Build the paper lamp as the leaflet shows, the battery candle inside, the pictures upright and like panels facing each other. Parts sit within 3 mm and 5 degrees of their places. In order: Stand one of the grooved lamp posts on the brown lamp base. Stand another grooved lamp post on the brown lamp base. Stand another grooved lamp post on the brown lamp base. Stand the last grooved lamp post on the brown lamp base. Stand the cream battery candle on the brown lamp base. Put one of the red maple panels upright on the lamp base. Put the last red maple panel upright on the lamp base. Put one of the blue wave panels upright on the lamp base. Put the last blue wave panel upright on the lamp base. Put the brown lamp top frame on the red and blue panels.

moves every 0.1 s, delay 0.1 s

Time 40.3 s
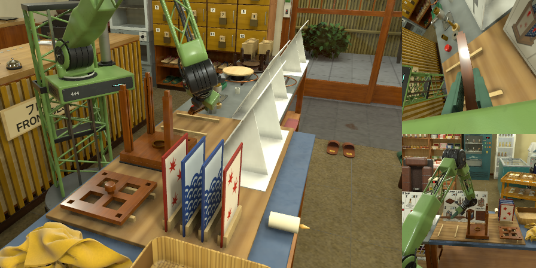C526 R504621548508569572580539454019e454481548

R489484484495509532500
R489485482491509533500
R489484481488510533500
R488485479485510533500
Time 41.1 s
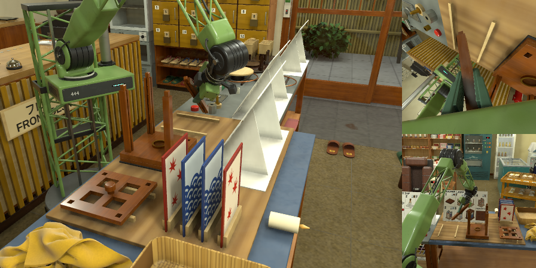C526 R493607530457572554497559419019e458482552

R488491468471512521500
R487494464472511517500
R487502466477508512500
R492512475486504507500
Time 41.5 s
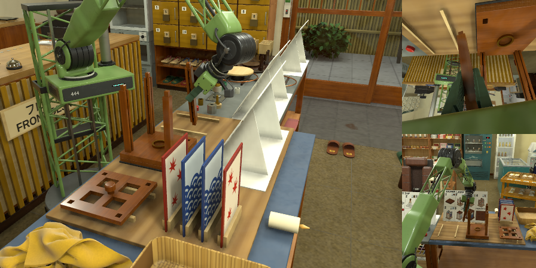C526 R488602516441574532467515407019e459481554

R496517485494502503500
R499513494
R499507500
hold
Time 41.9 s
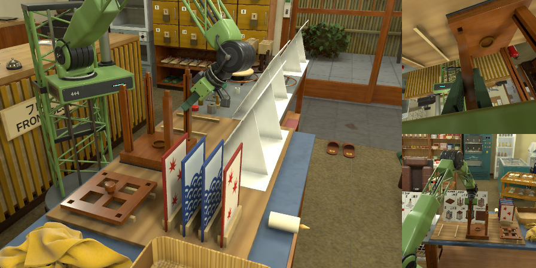C526 R485608509438574526462500407019e460485551

hold
hold
R501501500
R501503499
R501505499
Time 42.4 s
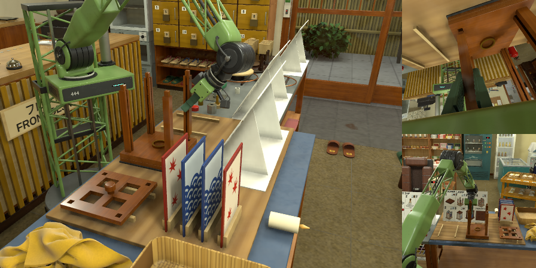C526 R485608509438574525462500407019e460485551

R500506500
R500506500
R500505500
R500505500
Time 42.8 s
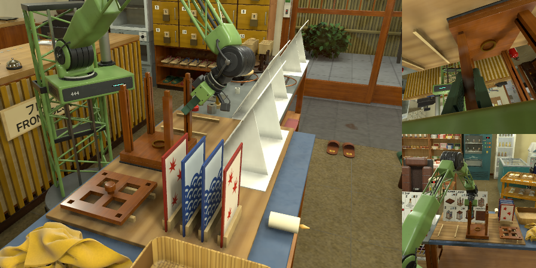C526 R486611509438574526462500407019e461487550

R500505500
R500505500
R500505500
R500503500500500500515
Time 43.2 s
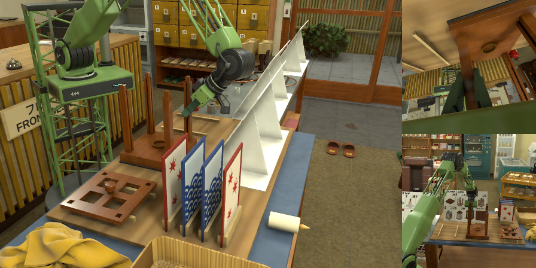C526 R486613509438574526462500407019e462488549

hold
R500501500
hold
hold
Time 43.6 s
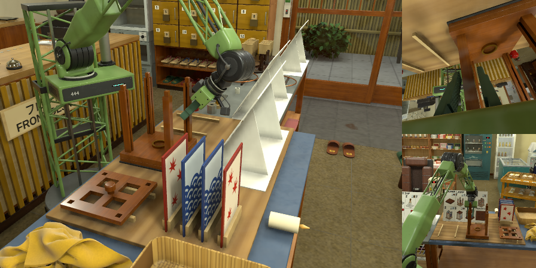C526 R486614509438574526462500407034e462488549

hold
hold
hold
hold
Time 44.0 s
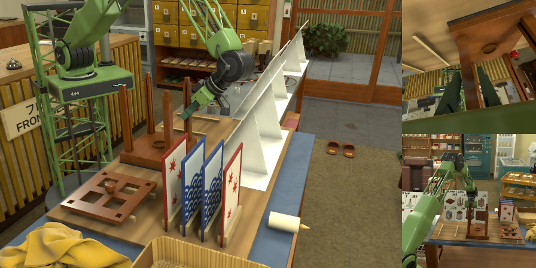C526 R486614509438574526462500407034e462488549

hold
hold
hold
hold
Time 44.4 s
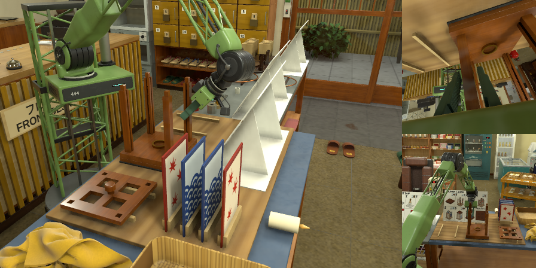C526 R486614509438574526462500407034e462488549

hold
R501498500
R503496499
R509490497
R515482494
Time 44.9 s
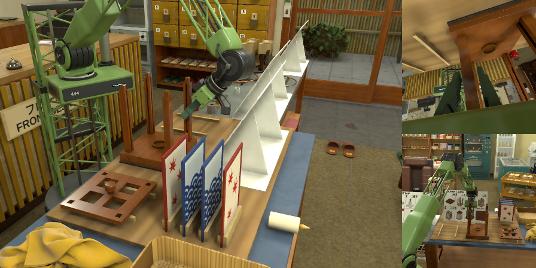C526 R486613508438574525462500407034e462488549

R522472491498499498500
R524463489496499496500
R518452492
R508445496501500501500
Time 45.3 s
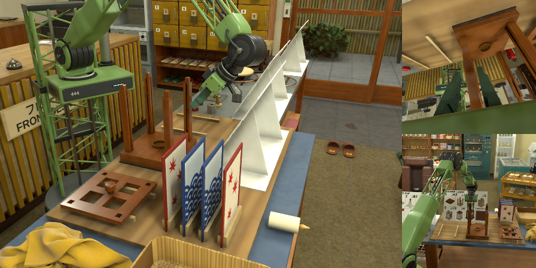C526 R495601505440577523463499407034e462486552

R493447504504500504500
R481454509504501505500
R482463507
R490473504
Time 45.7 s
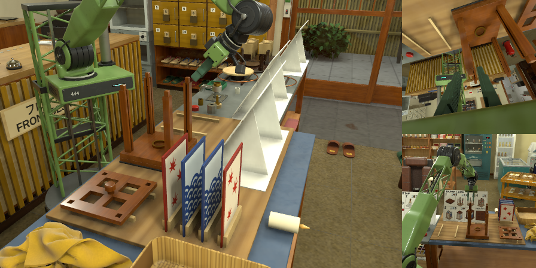C526 R493579506437574525463500407034e456477557

R496485501500500500500
R498492500499500499500
hold
hold
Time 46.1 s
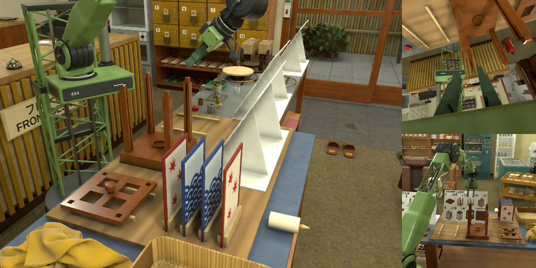C526 R490571507438574525462500407034e452472559

hold
hold
R500499500
R500495500e500496500
